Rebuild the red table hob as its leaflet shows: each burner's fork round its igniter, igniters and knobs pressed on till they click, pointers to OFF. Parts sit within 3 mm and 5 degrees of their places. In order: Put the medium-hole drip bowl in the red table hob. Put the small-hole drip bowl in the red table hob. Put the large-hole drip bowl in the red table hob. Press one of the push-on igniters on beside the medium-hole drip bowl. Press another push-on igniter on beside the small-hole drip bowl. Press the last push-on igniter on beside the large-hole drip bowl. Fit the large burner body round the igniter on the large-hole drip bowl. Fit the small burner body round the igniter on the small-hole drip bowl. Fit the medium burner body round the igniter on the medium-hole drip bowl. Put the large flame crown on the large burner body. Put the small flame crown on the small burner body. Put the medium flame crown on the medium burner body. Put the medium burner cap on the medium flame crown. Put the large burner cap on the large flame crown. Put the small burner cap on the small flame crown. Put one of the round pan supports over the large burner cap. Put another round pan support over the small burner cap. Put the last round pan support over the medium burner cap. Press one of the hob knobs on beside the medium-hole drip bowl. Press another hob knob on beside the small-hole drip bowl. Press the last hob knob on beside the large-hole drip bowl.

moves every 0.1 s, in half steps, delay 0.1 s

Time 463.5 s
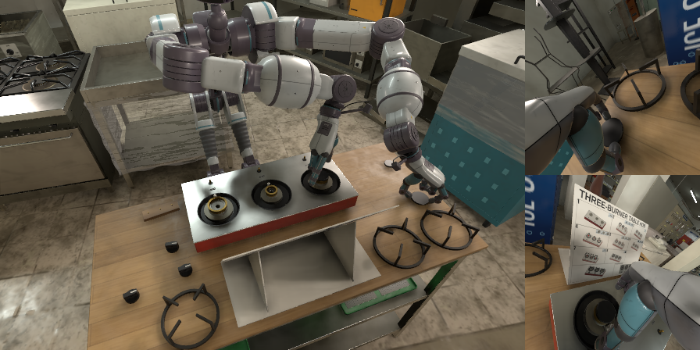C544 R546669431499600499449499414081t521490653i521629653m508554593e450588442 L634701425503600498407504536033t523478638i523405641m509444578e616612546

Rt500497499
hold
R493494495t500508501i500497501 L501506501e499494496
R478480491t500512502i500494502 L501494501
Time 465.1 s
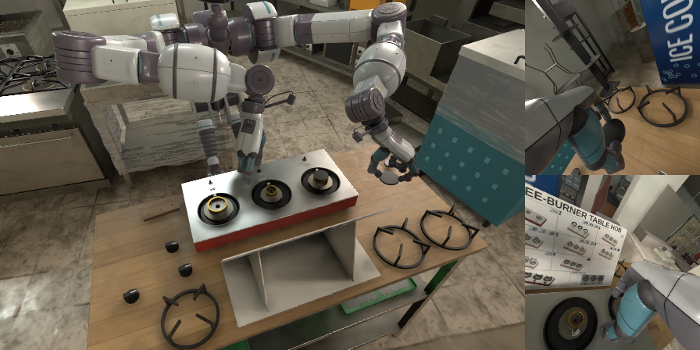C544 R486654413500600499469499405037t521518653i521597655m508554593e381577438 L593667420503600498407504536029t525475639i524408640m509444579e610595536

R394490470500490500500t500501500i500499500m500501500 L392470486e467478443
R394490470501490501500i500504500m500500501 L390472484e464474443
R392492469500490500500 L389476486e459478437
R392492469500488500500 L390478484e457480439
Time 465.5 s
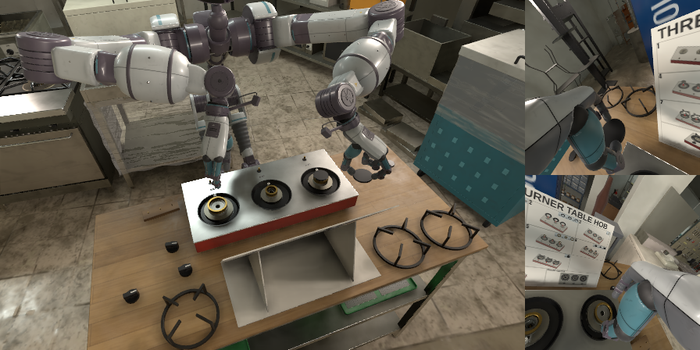C544 R464652407500600500476500403035t521520653i522597655m508554593e356580445 L570662416502600498407503536029t525475639i524408640m509444579e603590525

R392494469500488500500 L390480484e456482440
R392496469500490500500 L390484484e450484437
R392498469500490500500 L389486486e446486436
R394498470500490500500 L390486484e442490434
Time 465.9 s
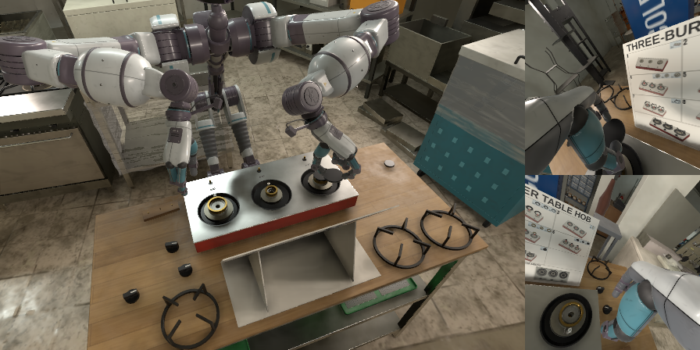C544 R441651400500600500485500401036t521519653i522597655m508554593e333587456 L546658413502600498407503536029t525475639i524408640m509444579e593587512

R394500470500488500500 L390490484501500501500t499485496m500500499e437488435
R392502469500488500500 L389492486e436494437
R392504469500490500500 L389492486e433494439
R392508469500490500500 L389496486e429494441
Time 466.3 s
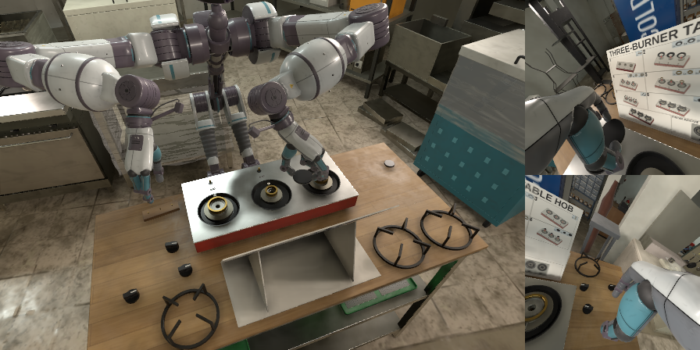C544 R419651393500600500493500400036t521519653i522597655m508554593e315596470 L523657410501600498407502536029t524475639i524408640m509444578e579585498

R395514469500488500500 L389498483e423496440
R395516469500488500500 L389502483e416478447
R396524470500488500500 L390506484500500503500e409470451
R401536472499488499500 L389506486e410484453
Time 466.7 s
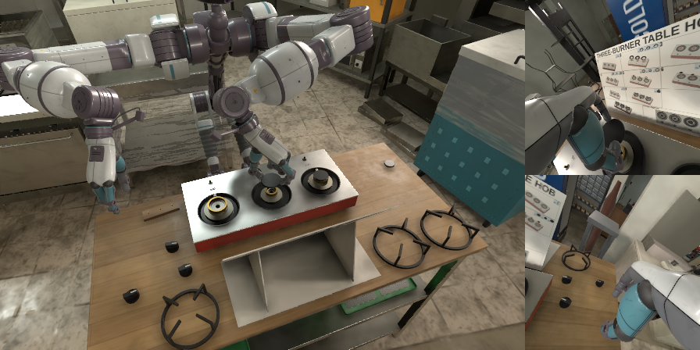C544 R397654387499600501502501400036t521519653i522597655m508554593e303605483 L499657406501600499407501536029t523475639i524408641m509444578e562581487

R422544480499490499500 L390512487e413502453
R451548485500494500500 L392520486e411512454
R479538492 L396528485e410522455
R493520498 L402538485e418530461
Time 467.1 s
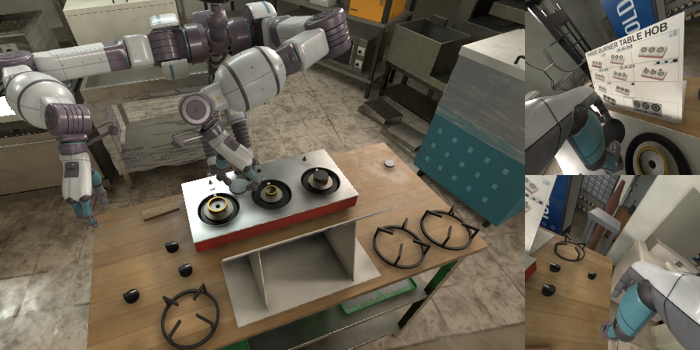C544 R385664383500600501507501400036t521519653i522597655m508554593e299610489 L476661403500600499407501536029t523475639i524408641m509444578e543583477

L421544488e429532467
R500498500 L449546495e456530478
L477536499e478522488
L494518500
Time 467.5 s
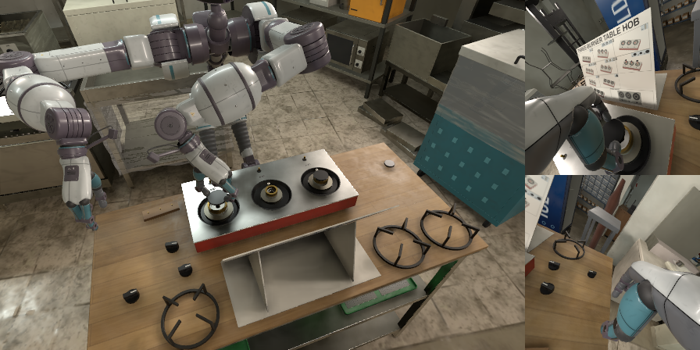C544 R384664383500600501507501400036t521519653i522597655m508554593e299610490 L464671401500600499407501536029t523475639i524408641m509444578e532589472

hold
hold
hold
hold
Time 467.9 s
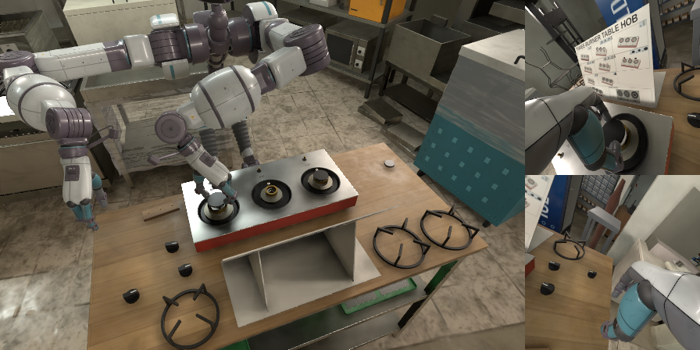C544 R385664383500600501507501400036t521519653i522597655m508554593e299610490 L464671401500600499407501536029t523475639i524408641m509444578e532590472

R499500501
R499498501 L500498500
hold
R499498501
hold
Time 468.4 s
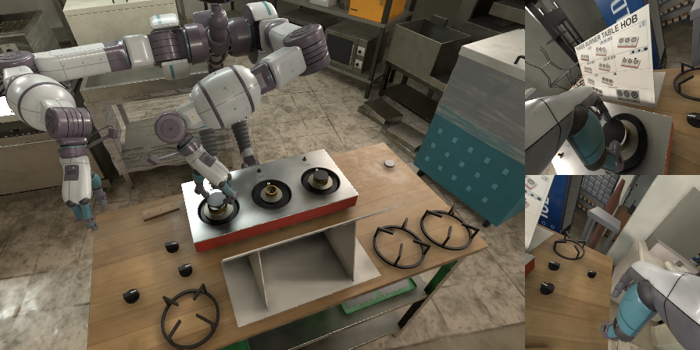C544 R384664383500600501507501400036t521519653i522597655m508554593e299611490 L464671401500600498407501536029t523475639i524408641m509444578e532590472

hold
L499500499
L497504497501500501500
L499508499
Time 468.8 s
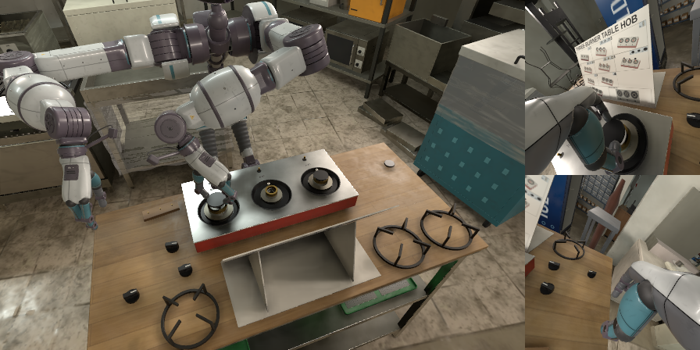C544 R384664383500600501507501400036t521519653i522597655m508554593e299611490 L463671401500600499407500536029t523475639i524408641m509444578e532590471

L500512500
L500514500
L500516500
hold
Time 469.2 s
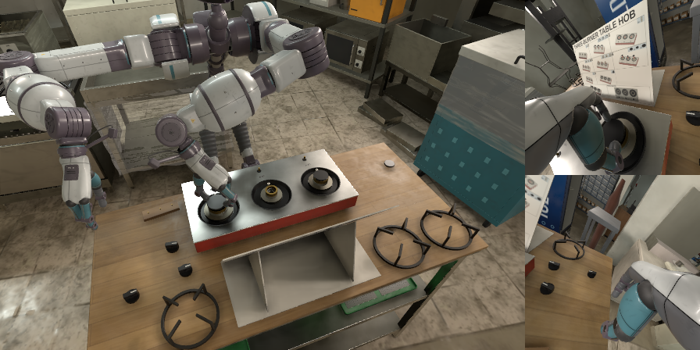C544 R384664383500600501507501400036t521519653i522597655m508554593e299611490 L463674401499600499407500536029t523475639i524408641m509444578e532592471

hold
hold
Lt501492498i501507498
L500496500t500499500i500501500
L500494500t500501501i500500501
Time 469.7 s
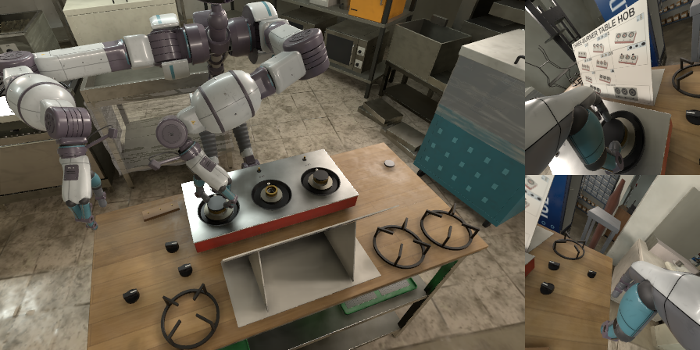C544 R384664383500600501507501400036t521519653i522597655m508554593e299611490 L463675401499600499407500536029t523475639i524408641m509444578e532592471

L500494500t499501502i500499502
L499496501t498501502i499499503
L499496501t499504506i499496505m500501504
L500492500t499505505i499495505m500502508
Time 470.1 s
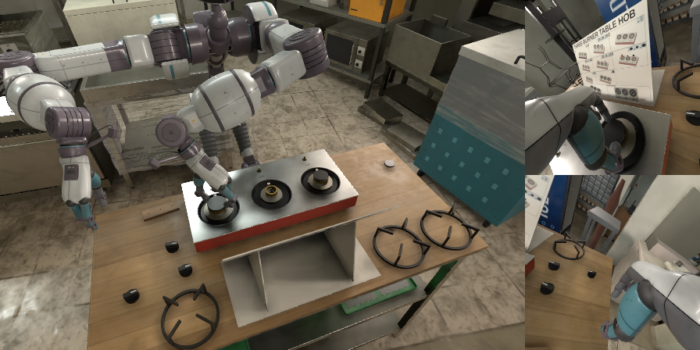C544 R384664383500600501507501400036t521519653i522597655m508554593e299611490 L463674401499600499407500536031t522477641i523406644m509444578e532592471

L501488499t500505503i499496503m500501510
L500482500t499503501i499497501m500500508
L500480500t500502500m500499506
L500486500t500502500
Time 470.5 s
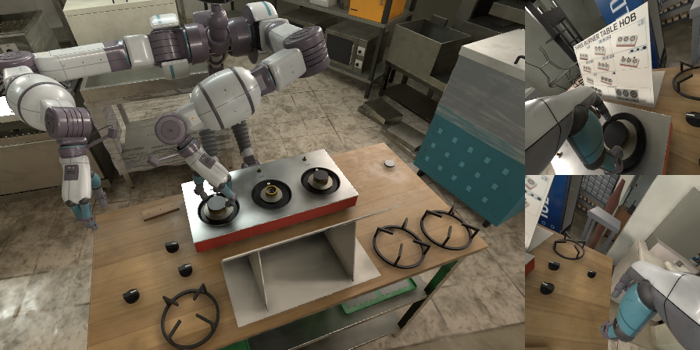C544 R384664383500600501507501400036t521519653i522597655m508554593e299611490 L463671401499600499407500536039t521482646i522401648m509446589e532590472

L500494500t500502500m500500502
hold
Lm500500501
R503498497 L504498502t501498497i501502497
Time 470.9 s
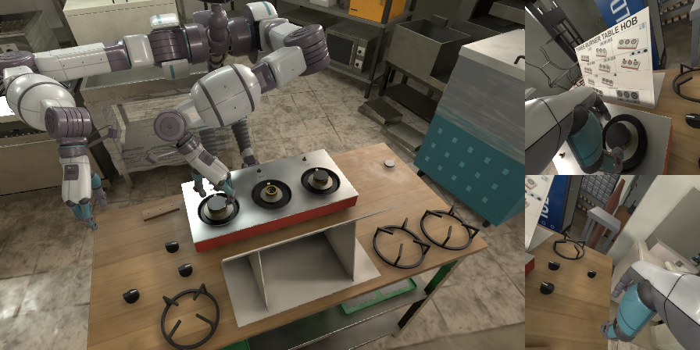C544 R384664383500600501507501400036t521519653i522597655m508554593e299611490 L463669401499600499407500536041t522484646i522400648m509446592e532590472

R519492488500502500500 L519488509t502494492i502505492e515484508
R539484478500506500500 L543478517t502495492i502505492e538474517
R567484463500512500500 L574476530t501495492i501504492e570476528
R587488450500516500500 L596482542t500497497i500501499e593480539
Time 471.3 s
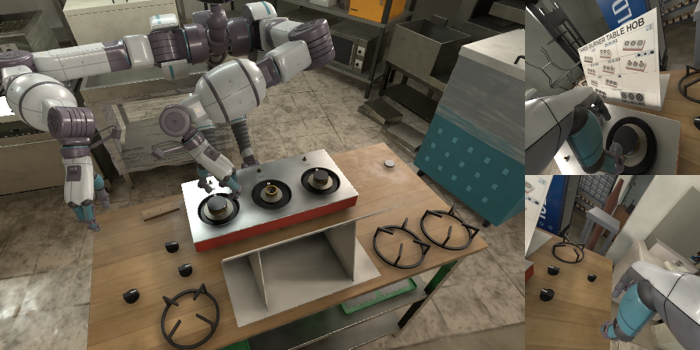C544 R391661379500600501502501400036t521519653i522597655m508554593e304606482 L471666405500600499407500536032t524478637i524406638m509446593e540586475

R596494442499518501500 L607486545t500498500i500502500m500500499e597478546
R596498442499520501500 L607490545501500499500t500501500i500501498m499500500
R594504443500520500500 L604494545t500501500i500499500
R594508443500518500500e598466418 L604494545t500498499i500502499m500500499e592492559
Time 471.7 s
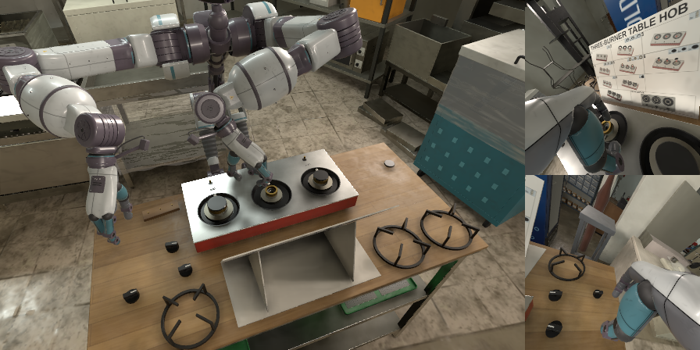C544 R412661367500600501488501401036t521519653i522597655m508554593e322597463 L494663414500600498407501536030t523477636i524407637m508446592e561583486

R596510442499518501500e602470422 L606496544t500500497i500500498m501500501e589490564
R596512442497518500500e606478426 L606498547t500499500i500501500m501500500e589494570
R594516443497518500500 L606500547t501496499i501503499m500500498e585500571
R593524444499518501500 L606502547t501500499i500500499m499500500e582500577
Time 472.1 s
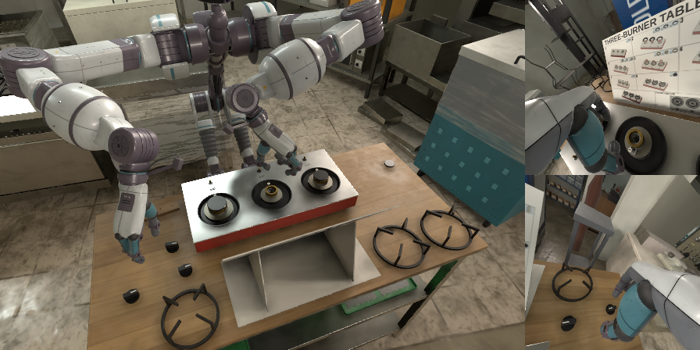C544 R432664355500600501475501403036t521519653i522597655m508554593e344592447 L516663424500600499407501536027t523475635i524409636m509446592e580582501

R591528443499520501500 L604500545t501500499i500500499e577500581
R589538446499520501500 L606504547t500501499m500500502e575506584
R581548449497518500500 L607506545e573512588
R571556456497516500500 L606506544e567512590
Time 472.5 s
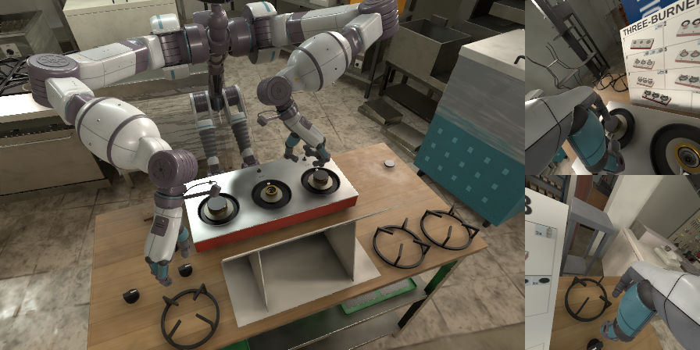C544 R450672343500600501462501408036t521519653i522597655m508554593e369594436 L539664434500600499407501536027t524475633i525409635m508446593e597583519

R546558471497512500500 L604510545e561514593
R523550484497506500500 L603508547e557520594
R506532495 L601510548e554524597
L603510547e547522598
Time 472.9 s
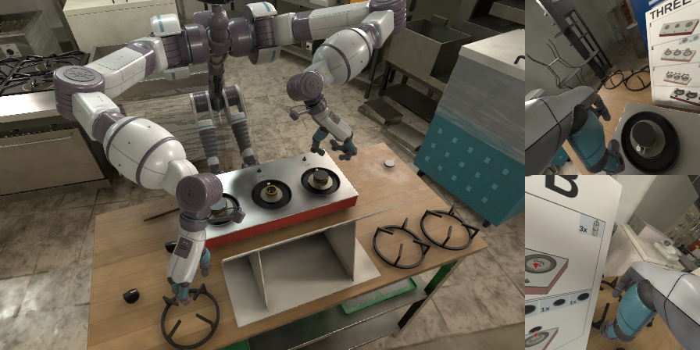C544 R457682339500600501457501410036t521519653i522597655m508554593e379600433 L561666443500600499407501536027t524475633i525409635m508446593e609587539

L603516547e541530595
L604518545e537534596
L606522544e532534596
L604526545e526532596
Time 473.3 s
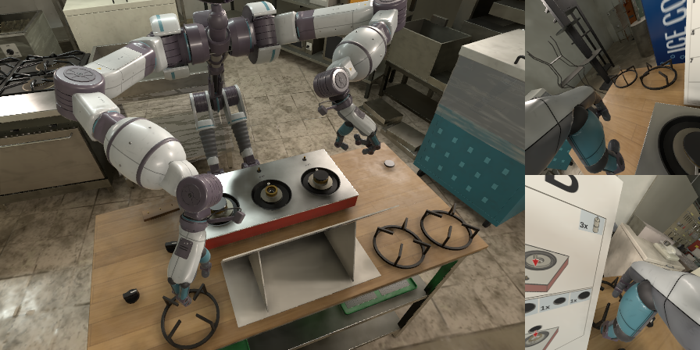C544 R457682339500600500457500410036t521519653i522597655m508554593e379600433 L583670453500600499407501536027t524475633i525409635m508446593e617593560

L602526545
L600528544
L597540544
L595548541499498499500
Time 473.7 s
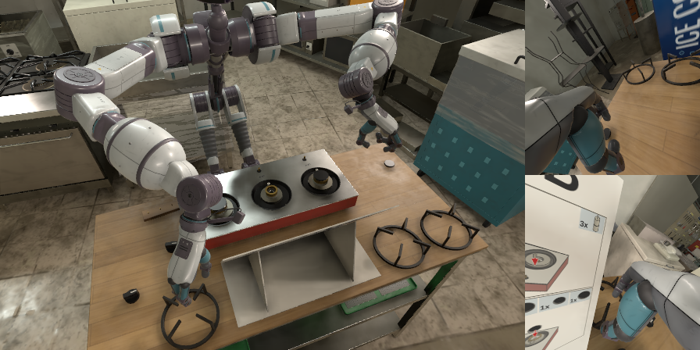C544 R457682339500600500457500410036t521519653i522597655m508554593e379600433 L605676463500600499407501536027t524475633i525409635m508446593e621602579

L589558538
L577566533
L550568522
L526558511
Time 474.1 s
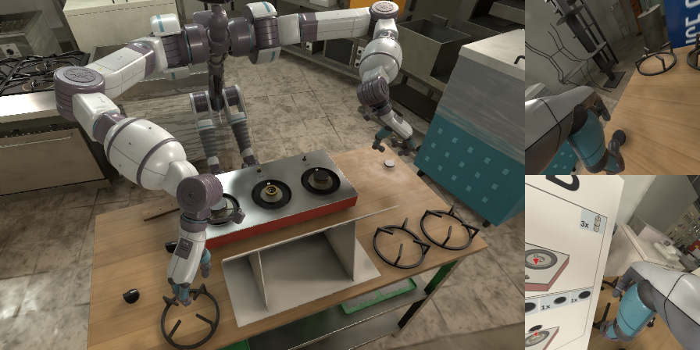C544 R457682339500600500457500410036t521519653i522597655m508554593e379600433 L621689470501600500407501536027t524475633i525409635m508446593e622610590

L510534502
hold
hold
hold
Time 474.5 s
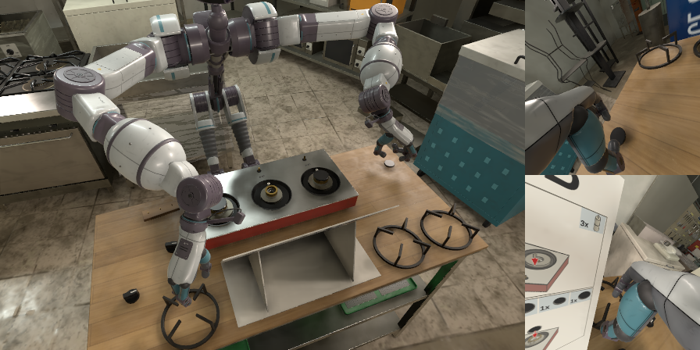C544 R457682339500600500457500410036t521519653i522597655m508554593e379600433 L622694470501600499407501536027t524475633i525409635m508446593e622611590

L499514501
L499528501
L499538501
L500538500
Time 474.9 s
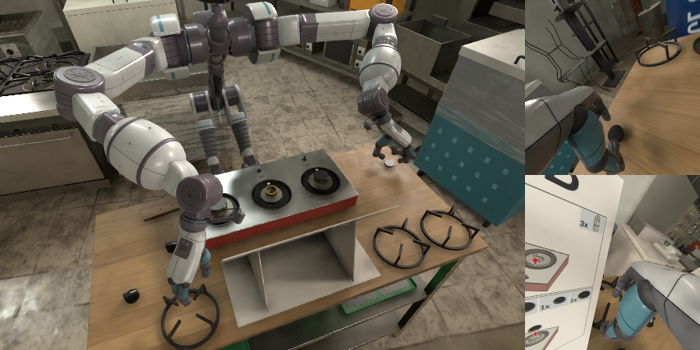C544 R457682339500600500457500410036t521519653i522597655m508554593e379600433 L622699470501600499407501536027t524475633i525409635m508446593e622612589

L500530500
L499518501
hold
Li500499500
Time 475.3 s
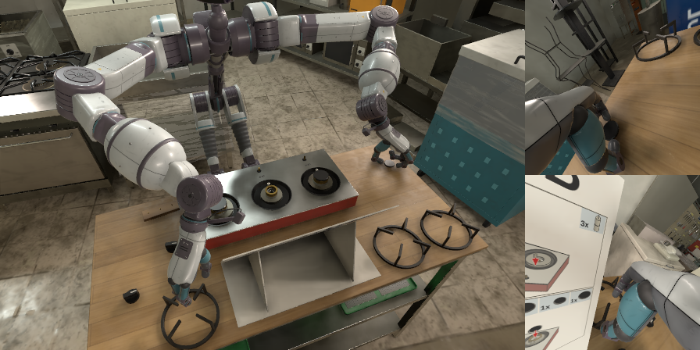C544 R457682339500600500457500410036t521519653i522597655m508554593e379600433 L622702470501600499407502536027t524475633i525409635m508446593e622613588

L500504500
hold
Lt500498500i500501500
Lt500495500i500504500
hold
Lt500496500i500504501
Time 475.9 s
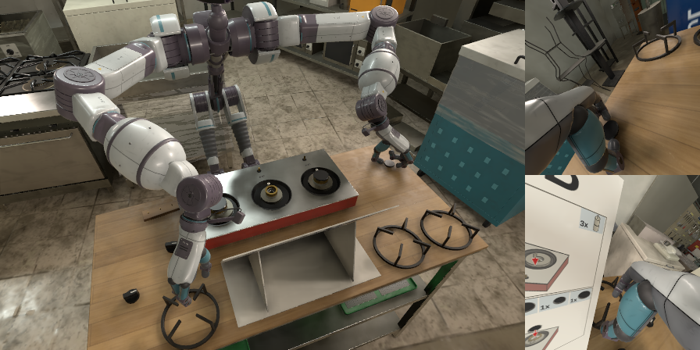C544 R457682339500600500457500410036t521519653i522597655m508554593e379600433 L622703470501600499407502536023t524472633i525411635m508446593e622613588

Li500504501
Lt500503500i500500501
Lt500500499i500502499m500500499
Lt501496498i501505498m500501496
Lt501493498i501507498
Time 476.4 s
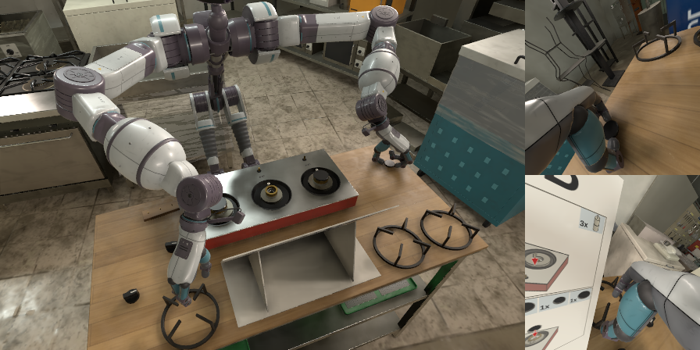C544 R457682339500600500457500410036t521519653i522597655m508554593e379600433 L622703470501600499407502536021t524471633i525413635m508446593e622613588

Lm500500496
Lt500493499i501507499m500500496
Lm500500496
Lm500500496
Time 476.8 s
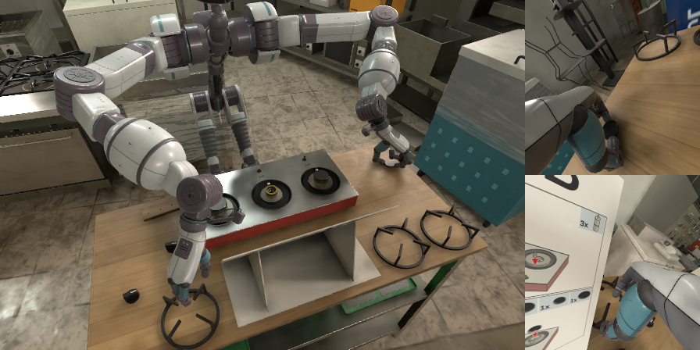C544 R457682339500600500457500410036t521519653i522597655m508554593e379600433 L622703470501600499407502536019t524469633i525415634m508446587e622613588

L500500500i501507498m500500496
L500488500
L499472499m500500496
L492448497e503486506
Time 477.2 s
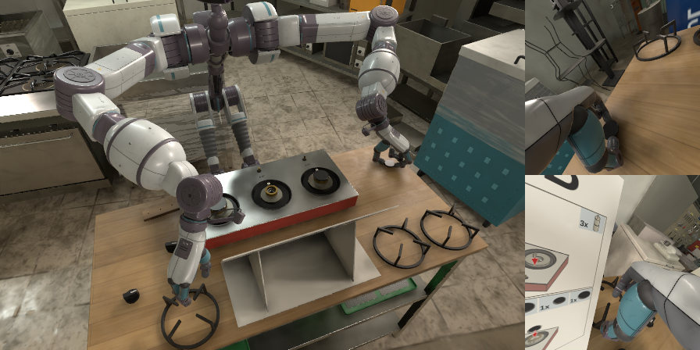C544 R457682339500600500457500410036t521519653i522597655m508554593e379600433 L622701470501600499407502536019t524469633i525415635m508446582e622613589

L481430491e499480499
L460422480m500498498e498474480
L439422472e499474463
L424428464e496466446
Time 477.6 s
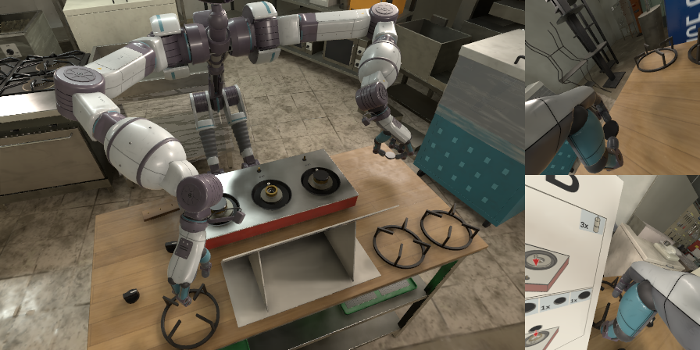C544 R457682339500600500457500410036t521519653i522597655m508554593e379600433 L616687468501600498407502536019t524469633i525415635m508445579e622608586

L415438458e494464432
L408448457e490464419
L405456457e488464416
L403460454e484460412
